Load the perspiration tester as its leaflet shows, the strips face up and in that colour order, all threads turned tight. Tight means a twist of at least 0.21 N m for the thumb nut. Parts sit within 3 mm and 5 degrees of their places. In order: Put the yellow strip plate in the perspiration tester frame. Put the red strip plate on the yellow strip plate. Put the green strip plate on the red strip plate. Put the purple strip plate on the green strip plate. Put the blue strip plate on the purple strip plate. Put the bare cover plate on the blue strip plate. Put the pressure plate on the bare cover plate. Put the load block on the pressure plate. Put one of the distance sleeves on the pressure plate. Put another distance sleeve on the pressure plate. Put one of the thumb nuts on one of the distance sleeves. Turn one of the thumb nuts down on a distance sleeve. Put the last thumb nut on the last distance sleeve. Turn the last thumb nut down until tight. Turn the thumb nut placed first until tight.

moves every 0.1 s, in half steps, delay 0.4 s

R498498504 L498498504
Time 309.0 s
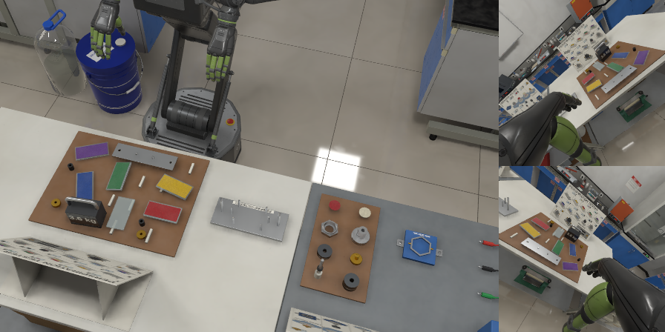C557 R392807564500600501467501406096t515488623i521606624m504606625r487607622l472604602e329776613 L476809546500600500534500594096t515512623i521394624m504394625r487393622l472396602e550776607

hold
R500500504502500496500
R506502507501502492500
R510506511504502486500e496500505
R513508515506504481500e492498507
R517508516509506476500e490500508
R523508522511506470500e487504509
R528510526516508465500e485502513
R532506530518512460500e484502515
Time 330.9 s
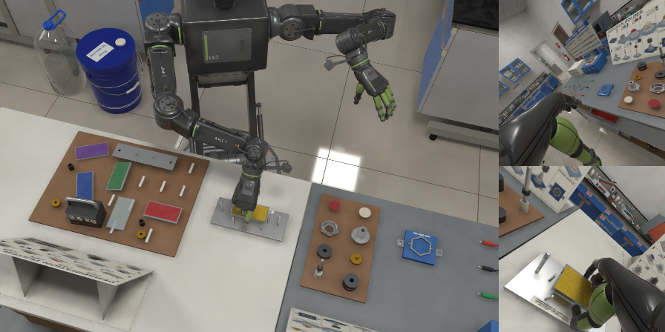C557 R505870443499600502475501403034t515513613i515580614m506545563r490543556l478542551e441812498 L597816506516597480442525577096t515512623i521394624m504394625r487393622l472396602e616805593

R497508503
R497504503
hold
R497498501
hold
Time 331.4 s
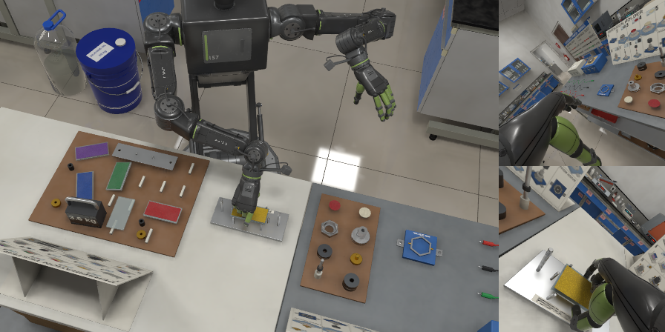C557 R505873443499600501475501403034t515513613i515580614m506545563r490543556l478542551e441814498 L597816506516597480442525577096t515512623i521394624m504394625r487393622l472396602e616805593

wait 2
R499502502
R499510502
R497520501
R497524501
R498520504
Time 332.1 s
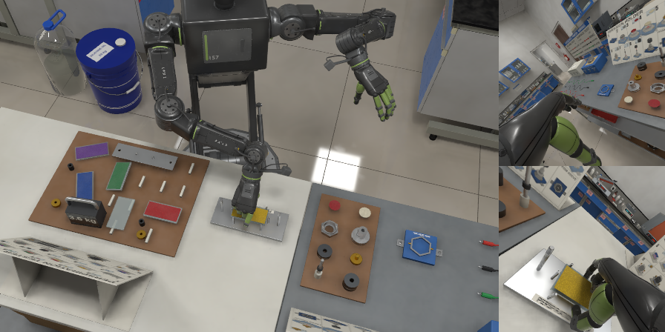C557 R505874443499600501475501403034t515513613i515580614m506545563r490543556l478542551e441814498 L597816506516597480442525577096t515512623i521394624m504394625r487393622l472396602e616805593

R498514504
hold
hold
R497504501
hold
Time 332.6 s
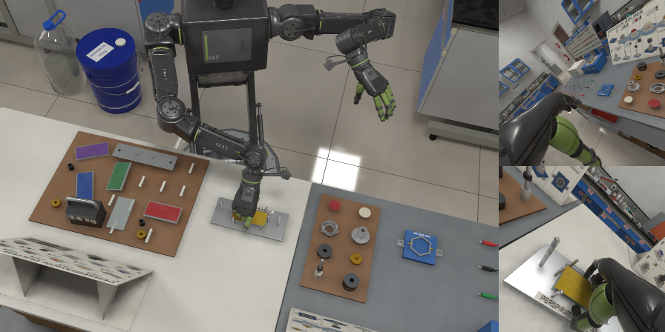C557 R505880443499600501475501403034t515513613i515580614m506545563r490543556l478542551e442817499 L597816506516597480442525577096t515512623i521394624m504394625r487393622l472396602e616805593

Rt502515498i502486497
Rt501505500i501495500
Rt500499502i500501502
Rt500497505i500503506
hold
Rt500499503
R497510503t499500502
Rt499499501i500503501
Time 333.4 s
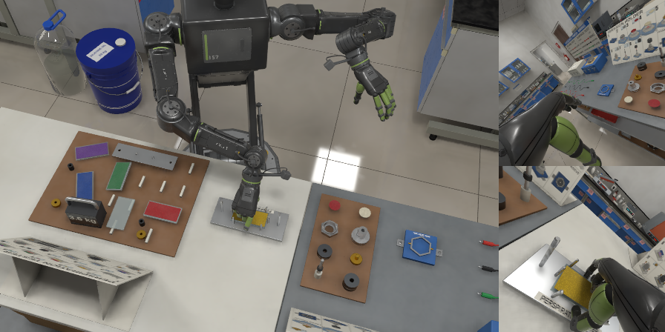C557 R505880443499600501475501403035t515512613i515581614m506545563r490543556l478542551e442818499 L597816506516597480442525577096t515512623i521394624m504394625r487393622l472396602e616805593

R497510503t500499501i500503501
Rt500498501i500503501
R496508505
R496506505i500504501
R497502503t501498501
R497498503
R497490503t501498501
R497476503t500498500
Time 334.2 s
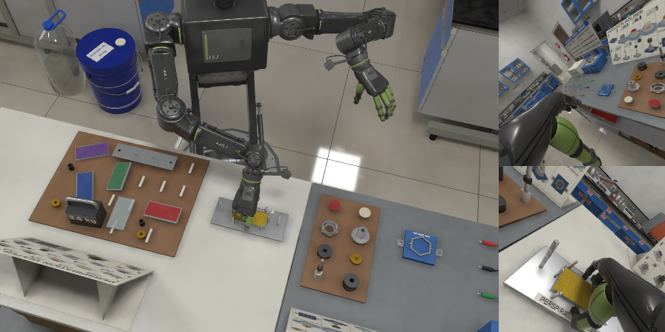C557 R506879443499600501475501403037t515511618i515582619m506545563r490543556l478542551e442817499 L597816506516597480442525577096t515512623i521394624m504394625r487393622l472396602e616805593

R497460503t500499499i500500499m500499503r500498502l500499502e498474495
R498436504m500500506r500499503l500499503
R495414502m500500506r500498507l501498506
R484404501m500500506l501499503
R468410503m500499505r500500504
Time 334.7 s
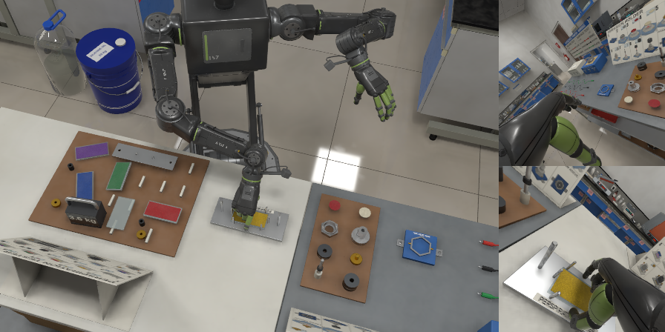C557 R505877443499600501475501403041t515509619i515585620m506545563r490543556l478542551e442816499 L597816506516597480442525577096t515512623i521394624m504394625r487393622l472396602e616805593

R436434506i500501500m500499504r500500502l500500502e440462492
R409462507500500500500r500500502
R391492508
R388512509500498500500r500500501l500500502
R388522509r500499501e397512519
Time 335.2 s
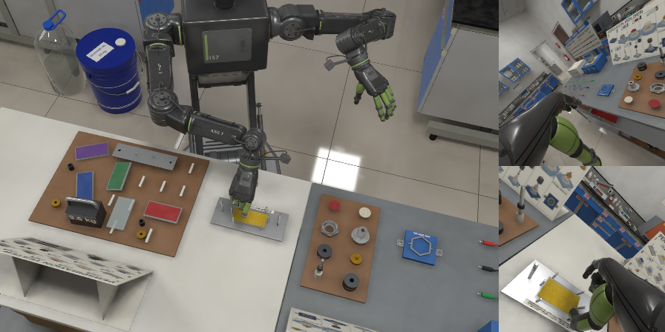C557 R502856443499600501475501403041t515508618i515585619m506544572r490541563l478540556e437805497 L597816506515597480442525577096t515512623i521394624m504394625r487393622l472396602e616805593

R390524509500500500500l501500501e401508525
R390522509e404508531
R388522509500500500500l501499501e408510537
R388520509e412506544
R390526509e419508547
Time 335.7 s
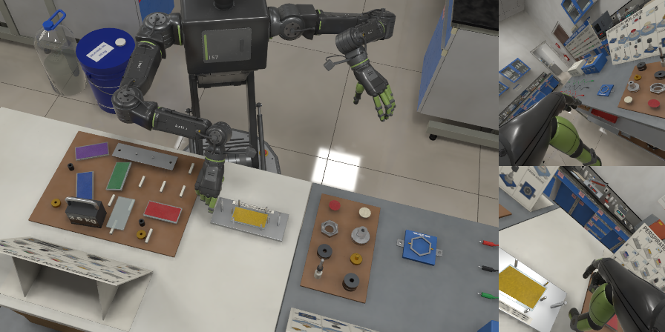C557 R475854444499600500475500403041t515508618i515586619m506544574r490541565l478540559e410804498 L597816506516597480442525577096t515512623i521394624m504394625r487393622l472396602e616806593

R402534508e428510548
R418540507499500497500
R452536504
R481530502500500500500
R497516501
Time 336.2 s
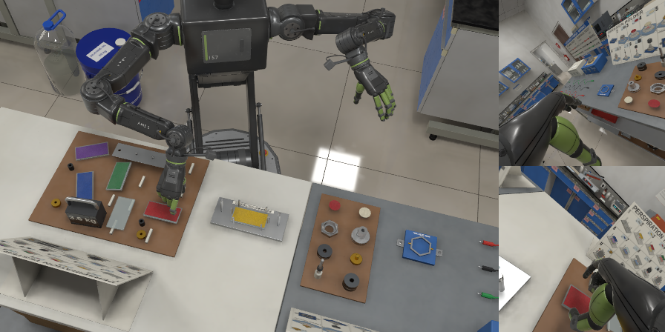C557 R446861446499600500475500403041t515508618i515586619m506544574r490540566l479539560e385806509 L597816506516597480442526577096t515512623i521394624m504394625r487393622l472396602e616806593

hold
hold
hold
hold
R497506501
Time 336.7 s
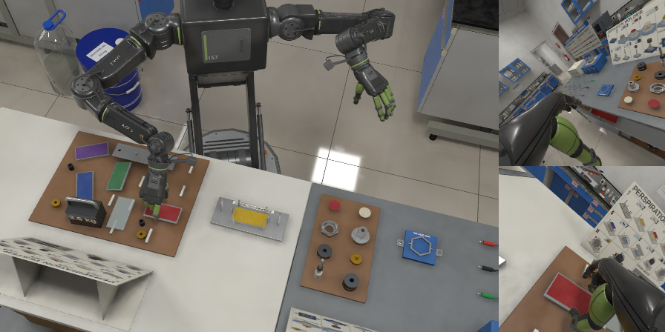C557 R435869446500600500475500403041t515508618i515586619m506544574r490540566l479539560e377809514 L597816506516597480442525577096t515512623i521394624m504394625r487393622l472396602e616806593

R499514502
R498528504
R497536503
R497534503
R499526502
R499516502
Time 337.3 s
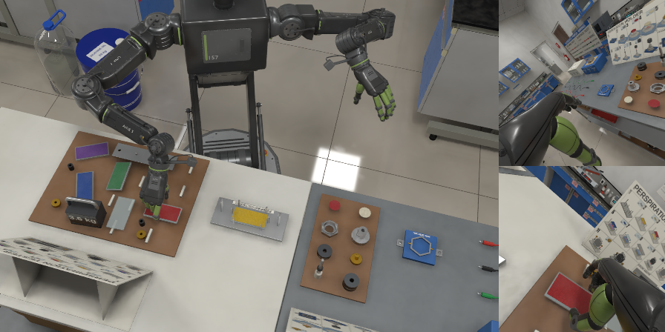C557 R435871446500600500476500403041t515508618i515586619m506544574r490540566l479539560e377810514 L597816506516597480442525577096t515512623i521394624m504394625r487393622l472396602e616806593

R499510502
R499504502
hold
hold
R499500502t500502496i500495493
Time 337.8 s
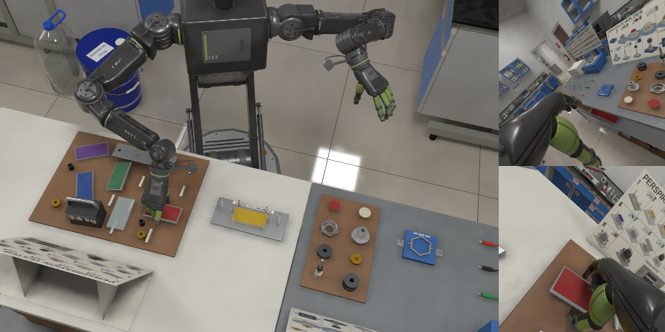C557 R435879447500600500475500403041t515508618i515586619m506544574r490540566l479539560e378814514 L597816506516597480442525577096t515512623i521394624m504394625r487393622l472396602e616806593

R497502501t500504492
R497502501t500504492i500496492
Rt500503498i500500501
R499498502t500504503i501495501m500500499r500501499l500500499
Rt500508504i501489501m500500497r500500497l500500497
Rt501512501i502486497l501500497
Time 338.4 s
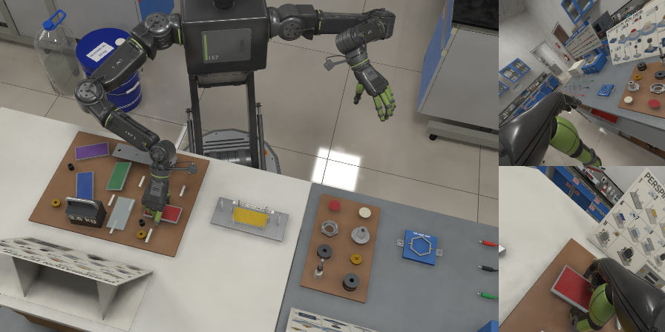C557 R435880447500600500475500403037t515510614i515581613m506544574r490540566l479539560e378814514 L597816506516597480442525577096t515512623i521394624m504394625r487393622l472396602e616806593

R499496502t501513499m500500497r500500497l501501497
R499494502t501513497m500500497r500500497l501501497
R499492502m500500497
R499490502m500500497r500500497l500500498
R499488502m500500497r500501497l500500498
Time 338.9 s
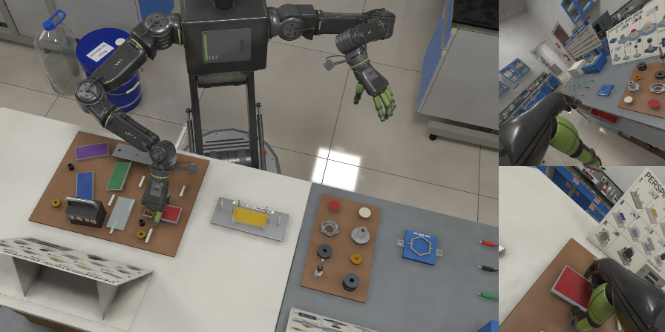C557 R435880447500600500475500403034t515512615i515580613m506544571r490540564l479539557e378815514 L597816506516597480442525577096t515512623i521394624m504394625r487393622l472396602e616806593

R497482501
R497478501m500500497r500501498l500501498
R499474502e499482497
R498476504
R497482501m500501498r500501498l500501499
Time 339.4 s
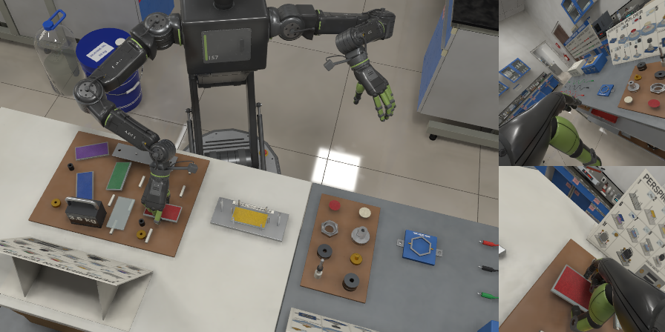C557 R435879447500600500475500403034t515512614i516580613m506544567r490540559l479540554e378814515 L597816506516597480442525577096t515512623i521394624m504394625r487393622l472396602e616806593

hold
hold
Rr499502499
hold
hold
